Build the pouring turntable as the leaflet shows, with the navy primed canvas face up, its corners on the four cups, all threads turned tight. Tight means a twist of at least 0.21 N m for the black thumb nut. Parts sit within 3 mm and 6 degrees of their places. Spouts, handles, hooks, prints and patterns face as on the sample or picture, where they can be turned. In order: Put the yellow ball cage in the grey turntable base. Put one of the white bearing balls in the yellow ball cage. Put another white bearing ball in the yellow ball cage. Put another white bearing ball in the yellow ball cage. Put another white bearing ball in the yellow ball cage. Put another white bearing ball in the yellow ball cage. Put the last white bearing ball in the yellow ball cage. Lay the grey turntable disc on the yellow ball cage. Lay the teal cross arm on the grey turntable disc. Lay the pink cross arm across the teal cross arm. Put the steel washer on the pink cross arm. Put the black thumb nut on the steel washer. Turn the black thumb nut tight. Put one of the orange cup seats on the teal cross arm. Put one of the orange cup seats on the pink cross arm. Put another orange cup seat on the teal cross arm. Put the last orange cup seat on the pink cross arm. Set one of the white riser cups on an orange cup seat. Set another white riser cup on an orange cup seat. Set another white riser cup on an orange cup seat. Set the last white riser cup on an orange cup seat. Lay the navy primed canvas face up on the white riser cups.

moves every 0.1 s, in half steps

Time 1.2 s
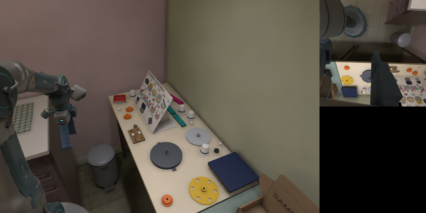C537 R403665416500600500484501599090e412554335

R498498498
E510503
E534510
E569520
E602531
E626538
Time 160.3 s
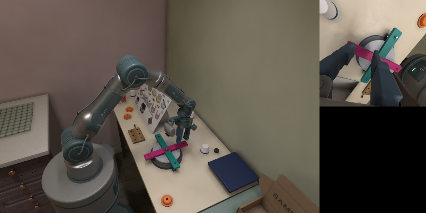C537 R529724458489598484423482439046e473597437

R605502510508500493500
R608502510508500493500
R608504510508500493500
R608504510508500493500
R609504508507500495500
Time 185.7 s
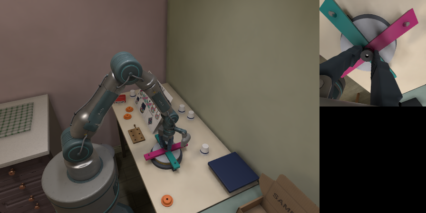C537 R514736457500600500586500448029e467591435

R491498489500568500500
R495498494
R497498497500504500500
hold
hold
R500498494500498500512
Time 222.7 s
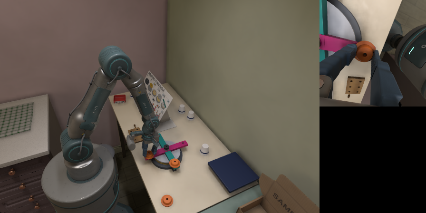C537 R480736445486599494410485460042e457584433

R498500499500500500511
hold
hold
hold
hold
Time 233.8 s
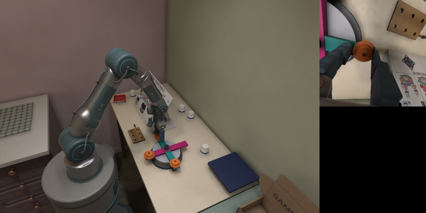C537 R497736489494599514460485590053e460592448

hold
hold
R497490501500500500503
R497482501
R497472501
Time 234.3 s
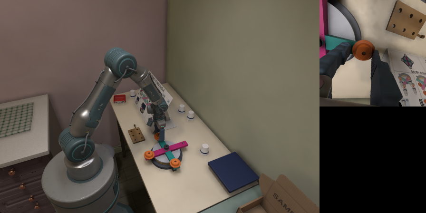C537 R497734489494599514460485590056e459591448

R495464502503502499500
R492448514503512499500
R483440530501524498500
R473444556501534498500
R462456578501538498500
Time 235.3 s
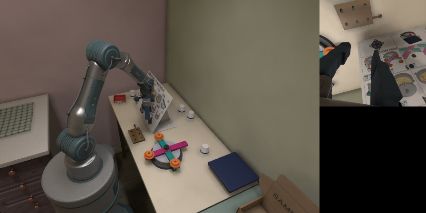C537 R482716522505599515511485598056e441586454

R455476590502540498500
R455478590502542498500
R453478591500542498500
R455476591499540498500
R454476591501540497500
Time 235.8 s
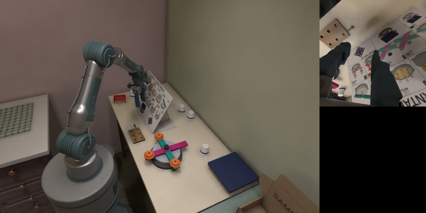C537 R472711543512599511541485590056e434591466

R454476590501540497500
R453476588501540497500
R456478589499540498500
R454478588499540498500
R454478589499540499500
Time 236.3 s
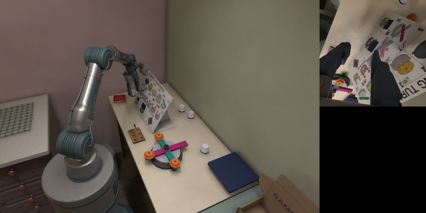C537 R459706569517598503572485567056e427602480

R453482588500540497500
R459498580500538497500
R465516569501532498500
R478528543500524500500
R489530517500518500500
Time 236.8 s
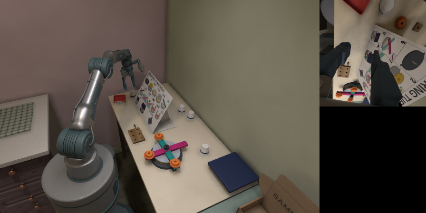C537 R451709586518598497588485545056e423622496

R497520501
hold
hold
hold
R499496497
R499490497e500500504
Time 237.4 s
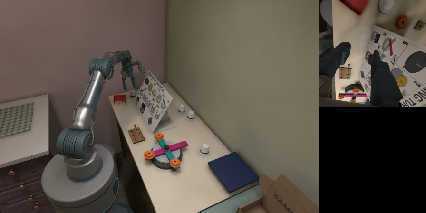C537 R451711586518598497589485542056e423624497

R497476497e500486504
R497460497e500472504
R497448497e500464504
R499438497e501460503
R499442497e500462504
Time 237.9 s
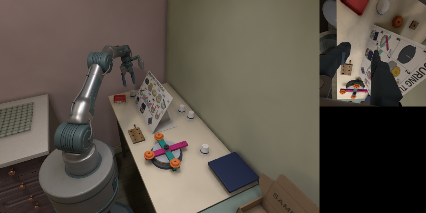C537 R451701586518598497589485542056e423615497

R499448497e500464504
R499454497e500464504
R499452497e500462504
R498450495e500462504
R497450497e500464504
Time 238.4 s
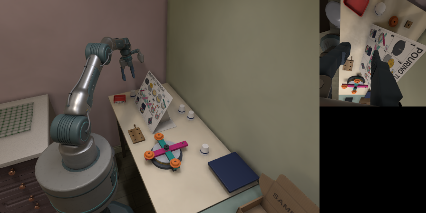C537 R451687586518598497589485542056e423603497

R497452497e500464504
R497456497e499464506
R497464497e501468507
R499478497
hold
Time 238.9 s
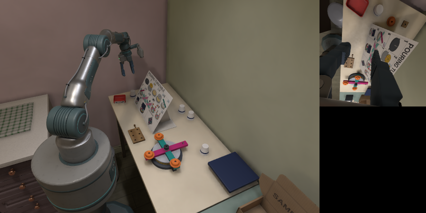C537 R451679586518598497589485542056e423592497

hold
hold
hold
hold
B503503500
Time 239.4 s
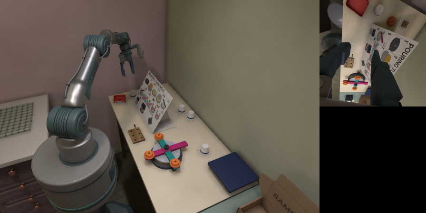C537 R451679586518598497589485542056e423593497

B510511500
B519523500
B528534500
B534543500
B539548500
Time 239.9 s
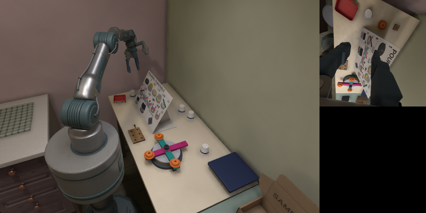C537 R459680601518598497589485542056e432594511

B540549500
B539547500
B535542499
B528534499
B519523500
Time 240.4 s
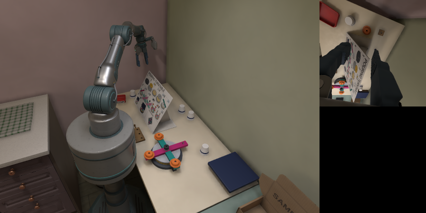C537 R475680626518598497589485542056e446592536

B510512500
hold
hold
hold
hold
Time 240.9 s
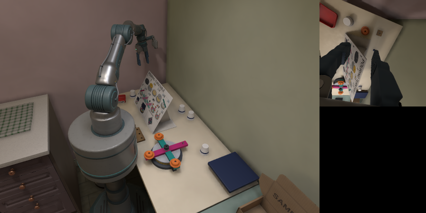C537 R476679628518598497589485542056e448592539

R500500500
hold
hold
R497516497
R499540497
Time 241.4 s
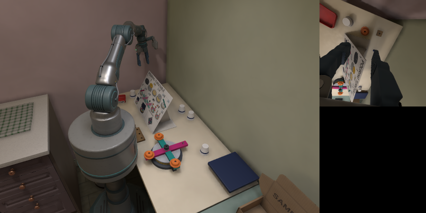C537 R476682629518598497589485542056e448593539

R499570497
R499586497
R497598497
R497600497
R497600497
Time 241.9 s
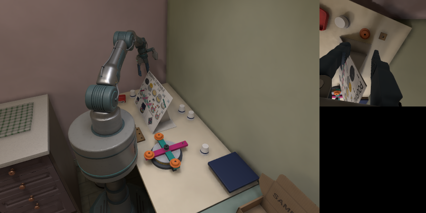C537 R476705629518598496589485542056e449603544

R497600497
R497600497
R497600497
R497600497
R498596499
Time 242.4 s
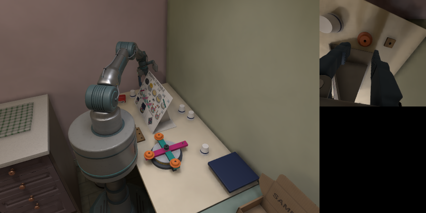C537 R476732629518598496589485542056e450620548

R498584499
R499570497
R497550497
R497534497
R499514497
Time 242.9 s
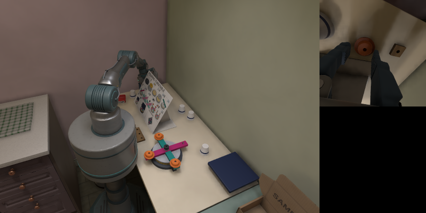C537 R476747629518598497589485542056e450634550

R499504497
hold
hold
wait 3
R498494495
hold
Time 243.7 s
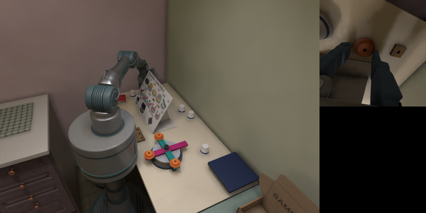C537 R476747629518598497589485542056e450635550

hold
hold
R503500497
R506502496
R505510494
R498514495
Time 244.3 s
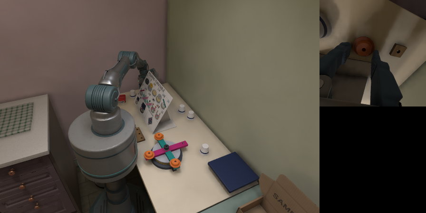C537 R477748629518598497589485542056e450635550

R495516496
R495512496
R498506495
hold
hold
R499496497501500498481
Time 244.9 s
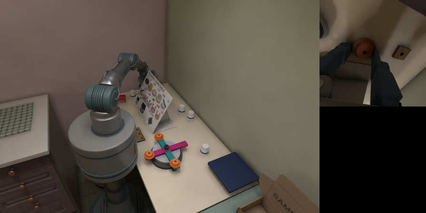C537 R476752628518598497589485542056e450638550

hold
hold
hold
hold
hold
R497496497502500501494
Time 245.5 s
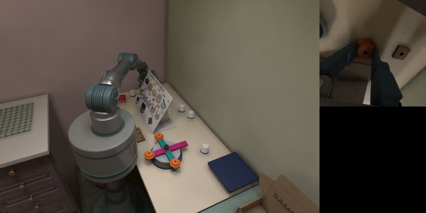C537 R476752628519598497589484542041e450638550

hold
hold
hold
R499484497
R496468498500498500500
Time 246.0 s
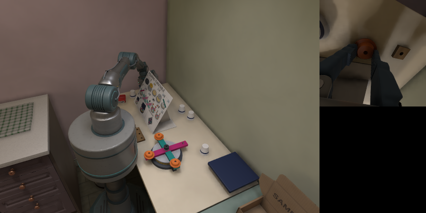C537 R476750628519598498589484542041e450637550

R481446498504488500500
R465432499508476501500
R453420500512466503500
R450416495511462504500
R449410491511462505500
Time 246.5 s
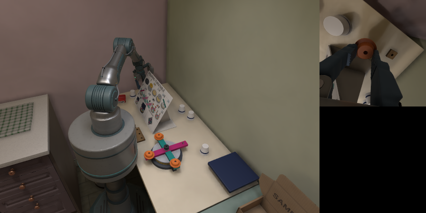C537 R467733628516598510576481562041e447613547

R448404486512464507500
R451398477511464509500
R457398464510464510500
R472412439509464510500
R487434416507464509500
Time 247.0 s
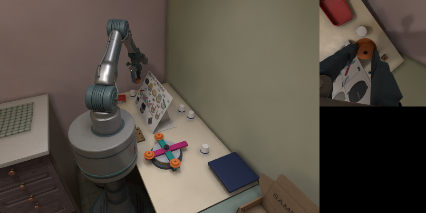C537 R457711621505597523557479579041e444585535

R502456401503462505500
R510472396498462501500
R514484396497460499500
R519492396497460499500
R521496395497460499500
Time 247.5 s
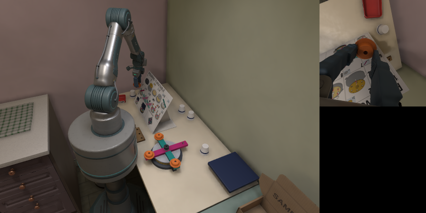C537 R461704593495597524524478595041e449568521

R522498395498460499500
R523498396499460496500
R521498395500460496500
R521498395498460496500
R522498396498460498500
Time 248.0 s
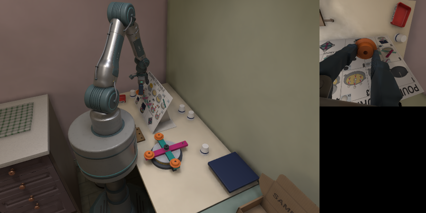C537 R466704567490597521490478597041e455560510

R523500396498458498500
R523500394500458498500
R525500395500460498500
R526500397499460497500
R529504398499458497500
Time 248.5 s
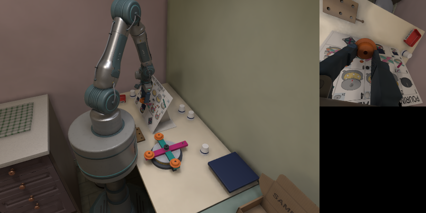C537 R473704542484597517456477587041e462554499

R534506401500458496500
R539508400500460496500
R541510402499460494500
R546512404499460494500
R550514408500460494500
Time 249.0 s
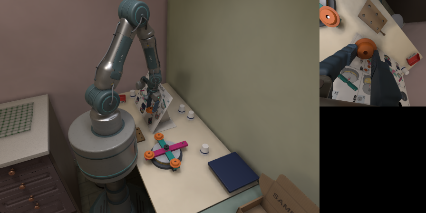C537 R484707518482598513428478566041e472553489

R555518410500460494500
R558520414499460493500
R561522418500460493500
R564522422500460493500
R567526423501458493500
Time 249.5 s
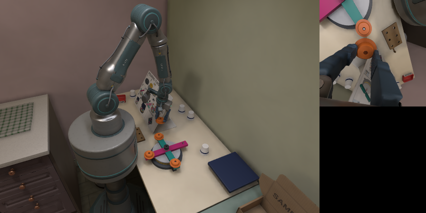C537 R497711499482598509411480540041e485557480

R569528425501458493500
R568532428502460495500
R564532434503460495500
R561530442503460495500
R556528450503460495500
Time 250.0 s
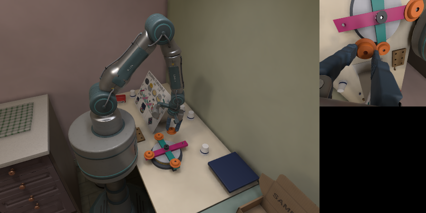C537 R515720481483598506402483502041e499564470

R551530454504460498500
R550530458504460498500
R551530460504460498500
R550530463502460498500
R542528466502466498500
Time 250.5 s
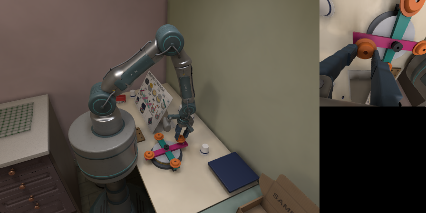C537 R528728471481598504407484467041e510573463

R533524474502472499500
R518512485
R504502495501494498500
hold
R498498499
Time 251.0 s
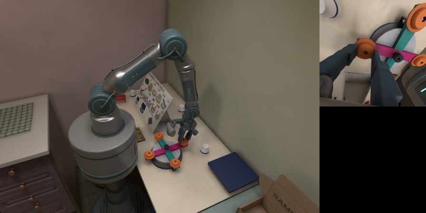C537 R531731468482598504410485458041e513577461

R500498500
hold
hold
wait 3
R498500504
hold
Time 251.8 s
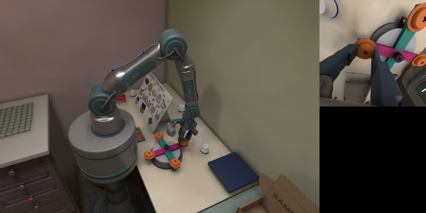C537 R532731468482598504410485458041e513577461

hold
hold
R496502500
R493506501
R495510502
R497512501
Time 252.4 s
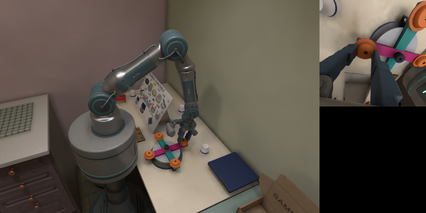C537 R531732469482598504410485458041e514578462

R497514501
R497514503
R497510503
hold
hold
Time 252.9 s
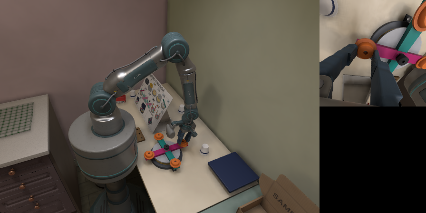C537 R531735469482598504410485458041e516581463

R498498499500500500512
hold
hold
hold
hold
hold
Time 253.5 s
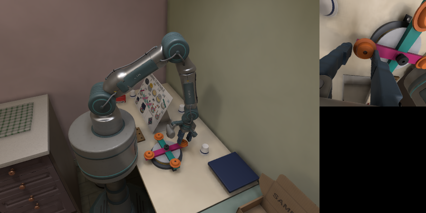C537 R531735469481598504410485458053e516581462

R496492498500500500504
R495484498
R495472498
R496462500500502500500
R497444501498510499500
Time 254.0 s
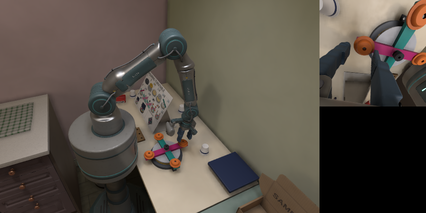C537 R530730469482598504410485459057e513577462

R498426505498518499500
R503412523499526497500
R511412547499532497500
R518434575498534499500
R523462597498534500500
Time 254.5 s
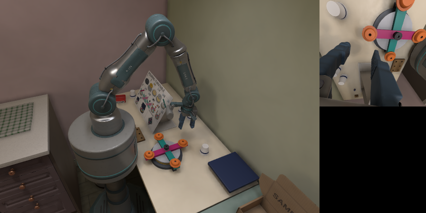C537 R533711480485599506402486484057e500563464

R526484611498534500500
R524492612498534500500
R525496612500534500500
R526498610500534498500
R527498611500534498500
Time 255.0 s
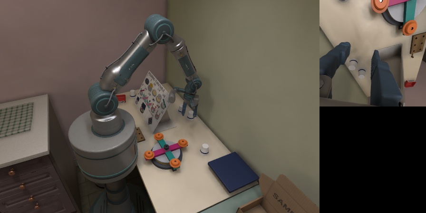C537 R540710508488599507402487514057e499567479

R528498612500534498500
R526498611500534500500
R527496609500534500500
R527496609497534499500
R528500607497534499500
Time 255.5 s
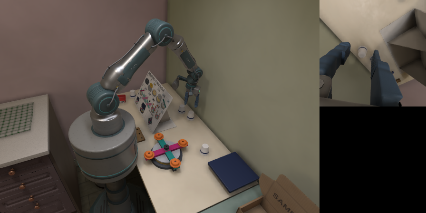C537 R547709534490599508409488540057e499575493

R527514604500534500500
R526534593500534500500
R521564566500534500500
R517590539499532498500
R513596513500530500500
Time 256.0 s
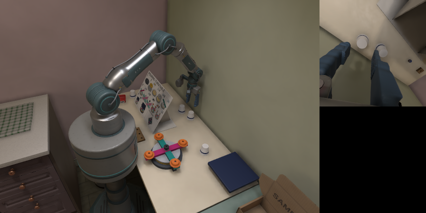C537 R553721555492599508425489565057e503592506

R510588499500526500500
R506568492501522499500
R503550494501516499500
R501526496
hold
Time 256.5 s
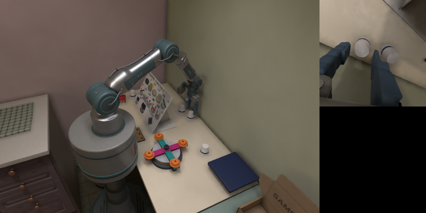C537 R555738555493599509437489577057e508603509

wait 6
R498496496
hold
hold
hold
R501516496
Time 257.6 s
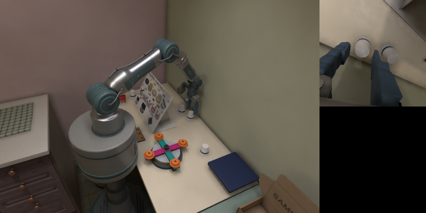C537 R555738554493599509437489577057e508603508

R502534494
R502540494
R501532496
R500516497
hold
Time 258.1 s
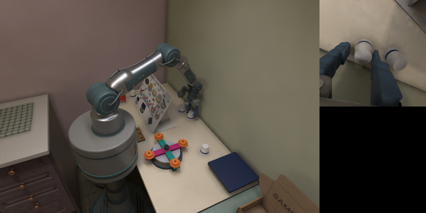C537 R555746554493599509437489577057e510610509

hold
hold
R497496497498500499479
hold
R498498499500500500500
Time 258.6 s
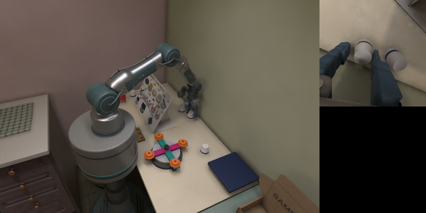C537 R555746554493599508437490577057e510610510

R500498497
hold
hold
hold
hold
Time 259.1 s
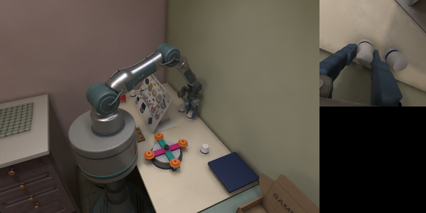C537 R555746554493599508437489577040e510610509

hold
hold
hold
R498482499500500500497
R498466496
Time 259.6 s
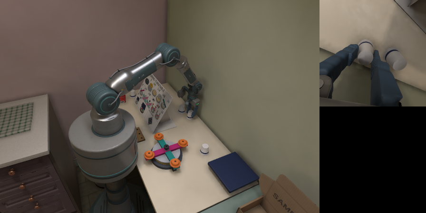C537 R556744554493599508437489577038e510609509

R500448484500490500500
R499440466500480500500
R510440435500470500500
R519448409500464500500
R528460393500462500500
